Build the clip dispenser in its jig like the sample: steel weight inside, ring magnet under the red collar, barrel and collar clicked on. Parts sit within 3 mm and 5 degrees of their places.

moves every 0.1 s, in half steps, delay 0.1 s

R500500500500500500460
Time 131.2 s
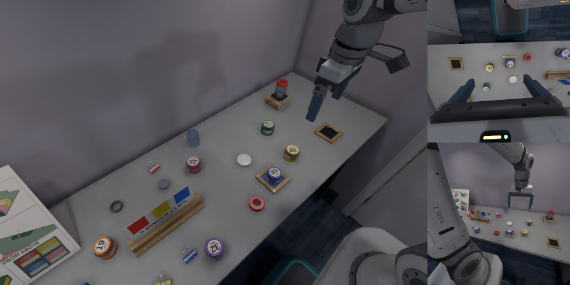C549 R565589352500600500426500433110e585495268

R487504500500500500460
R467512497500500500460
R446520497500500500460
R432526496
R420530494
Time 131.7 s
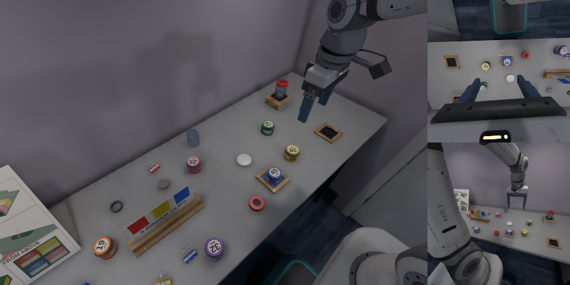C549 R557592351500600500426500433077e584496270

R411534494
R403536495
R398538496
R396538495
R397538493
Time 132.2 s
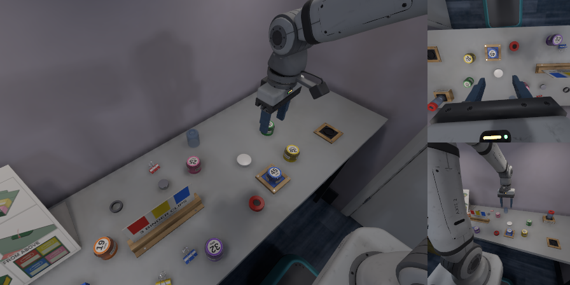C549 R532602350501600500426501433060e576497279

R397538493
R396540495
R396540495
R397540493
R397538493
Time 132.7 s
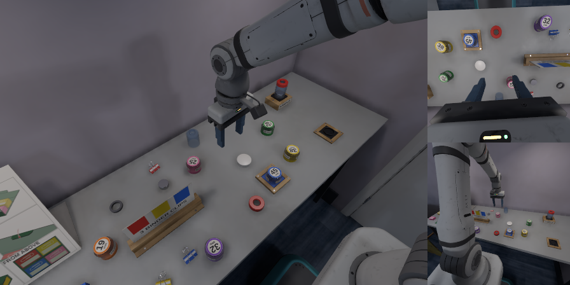C549 R505612348501600500426501433060e560503290

R396538495
R396538495
R396540495
R397542493
R399544494
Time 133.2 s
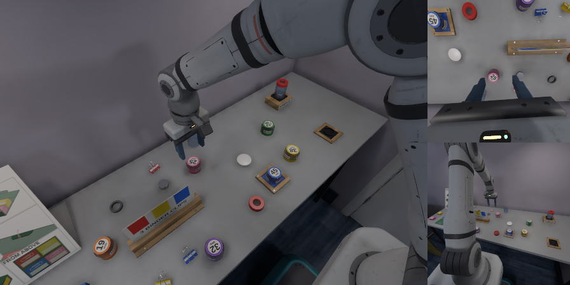C549 R477623346501600500426501433060e541514297

R405552494
R413562494
R425572496
R440580497
R460578499
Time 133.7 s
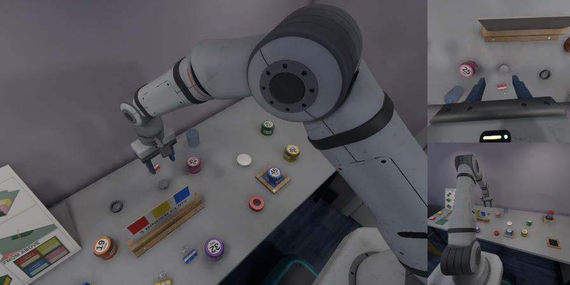C549 R454639344501600500426501433060e523530302

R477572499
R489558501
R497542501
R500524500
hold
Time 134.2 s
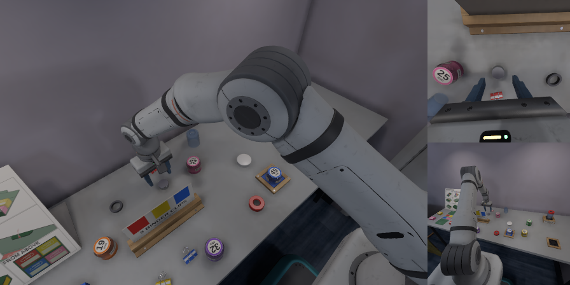C549 R449655344500600500426500433060e514542305

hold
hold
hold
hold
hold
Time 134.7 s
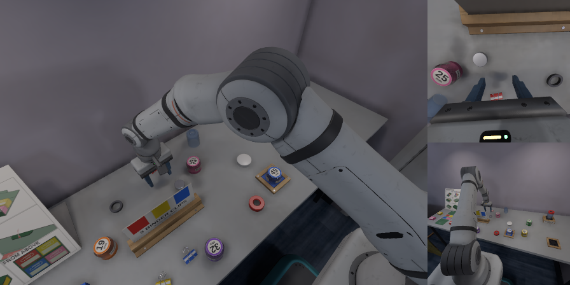C549 R449655344500600500426500433060e514542305

R504488499500486500500
R509476499500474500500
R522472499500468500500
R532478498500468500500
R543488497500468500500
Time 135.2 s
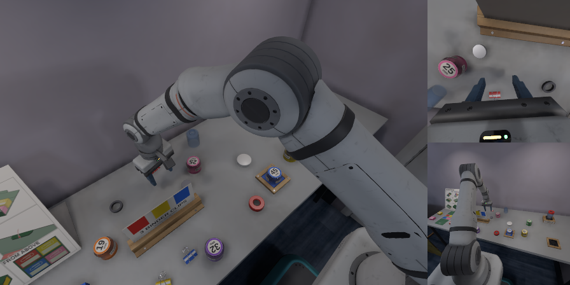C549 R452651344500600500439500420060e516539305

R550500496500468500500
R541514497500468500500
R528522499500468500500
R515524499501466498500
R506518500500470500500
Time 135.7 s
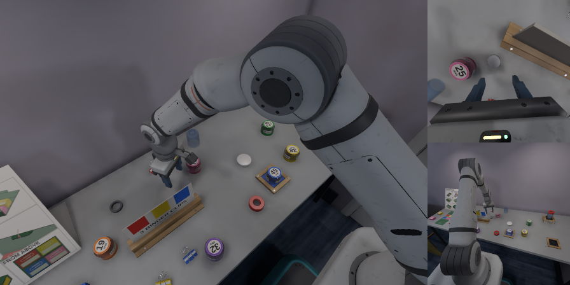C549 R462654343500600500469500405060e521534305

R501510498500482500500
hold
hold
R500500500500500500500
hold
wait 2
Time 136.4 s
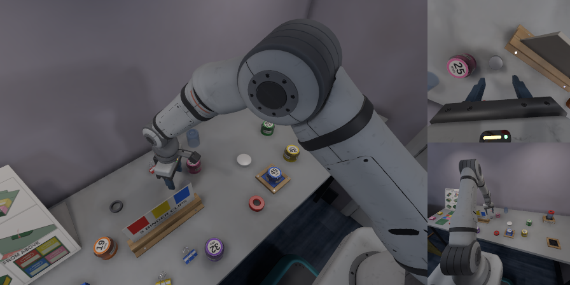C549 R462655343500600500477500403060e520534305

R520504498500508500490
R537512496500514500500
R541520497500518500500
R533524496500518500500
R520526498500518500500
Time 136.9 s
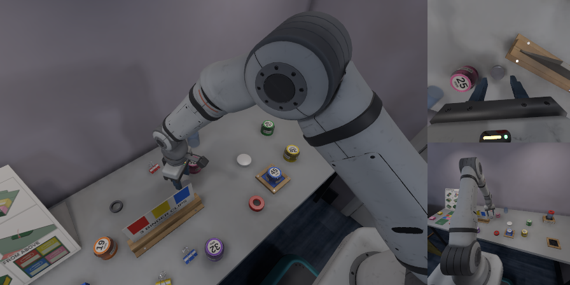C549 R469659342500600500467500406050e522533306

R509524499500518500500
R502520501500518500500
R500514500500516500500
R500508500
hold
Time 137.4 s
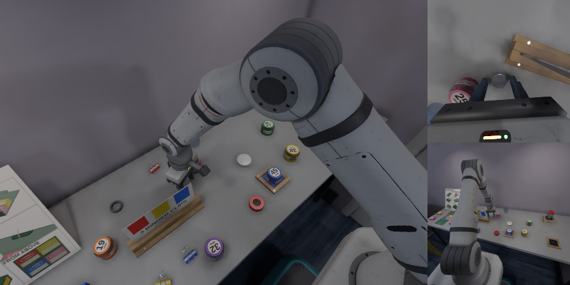C549 R471664342500600500453500412050e521535308

hold
R500498500500500500472
hold
hold
hold
hold
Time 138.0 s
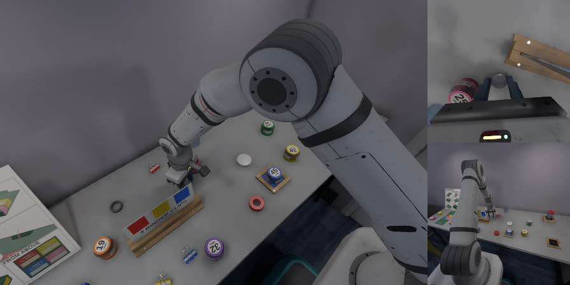C549 R471664342500600500453500412034e521535308

hold
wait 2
R502478501500502500500
R504454501
R513434504500502500500
R527430509500504500500
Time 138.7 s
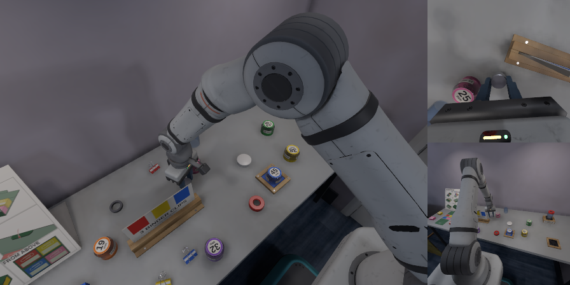C549 R471660342500600500452500412033e523532307

R549432518500506500500
R568442529498506499500
R587460535498506499500
R596476541501506498500
R602488542501506498500
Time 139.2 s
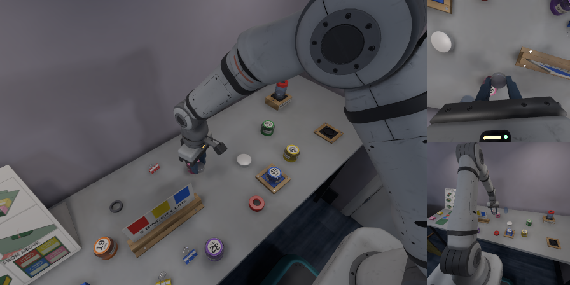C549 R486644348499600499448499415033e536521305

R602494541500506500500
R602498541500506500500
R602500541501506498500
R602500542501506498500
R602500542501506498500
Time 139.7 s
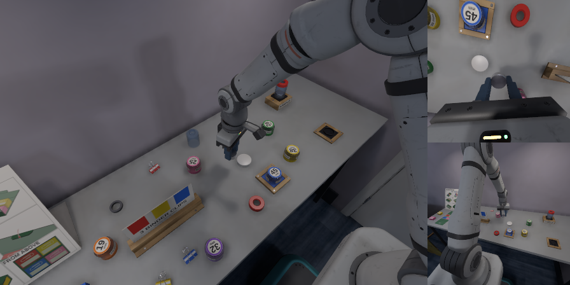C549 R513643359500600500443499418033e551515310

R602498542500506500500
R602498542500508500500
R604498541501508498500
R602500541501506498500
R602498541501506498500
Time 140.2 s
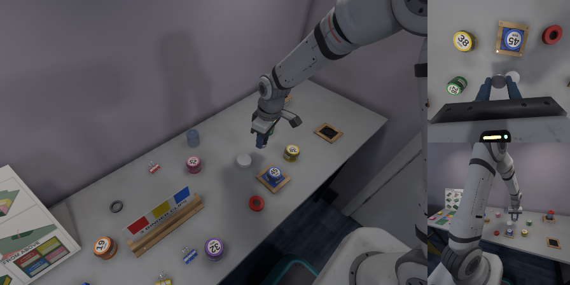C549 R540643371500600500438499421033e564514315

R602498542500506500500
R602498542500506500500
R602500542501506498500
R602500541501506498500
R602500541501506498500
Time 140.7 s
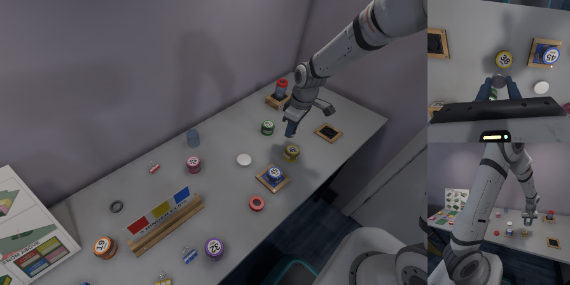C549 R567643382500600499434499425033e577515321

R602498541502506501500
R602498542502506501500
R602498541501506498500
R601500540501506498500
R595508538500506500500
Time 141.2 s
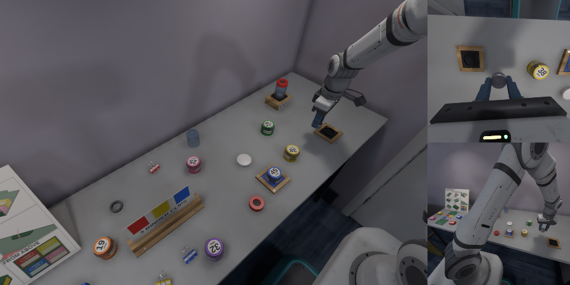C549 R594643394500600500430500429033e591520326

R587516535500506500500
R565532526501506498500
R539546517501504498500
R516544508
R506534502500502500500
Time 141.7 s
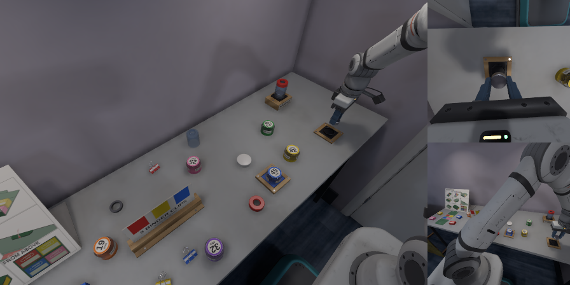C549 R613649402500600500426500432033e601528334

R500516500
hold
hold
hold
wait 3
R498514499
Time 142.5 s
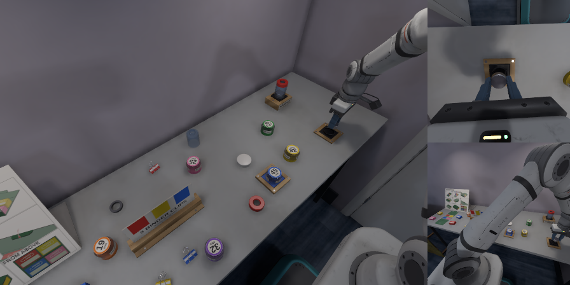C549 R614654402500600500426500433033e602531336

R496528499
R496530499
R498522499
R501518498
R500514500
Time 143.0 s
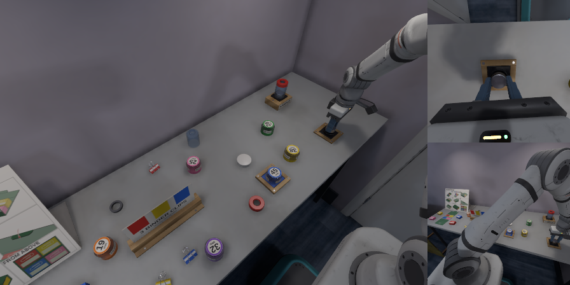C549 R613660402500600500426500433033e602534339

R500510500
R500506500
hold
hold
R500502500500500500510
R500502500500500500508
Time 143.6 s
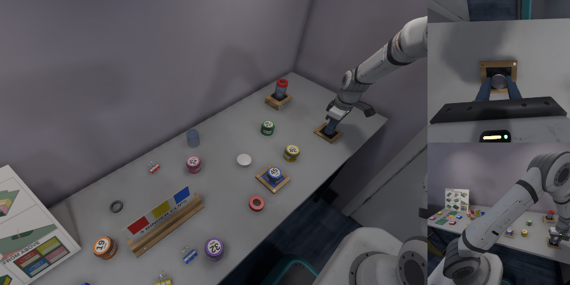C549 R613662402500600500426500433033e602535340

hold
hold
hold
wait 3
R498476499500500500533
R496452499
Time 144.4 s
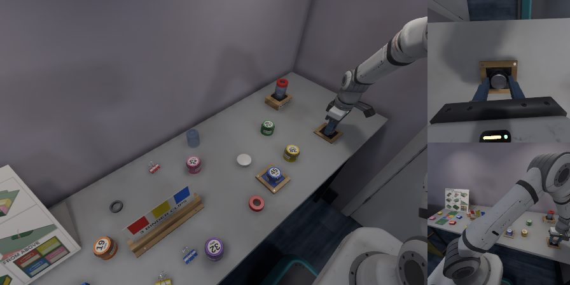C549 R613662402500600500426500433041e602535340

R484434499
R467432497
R442434497
R419442496
R401456494
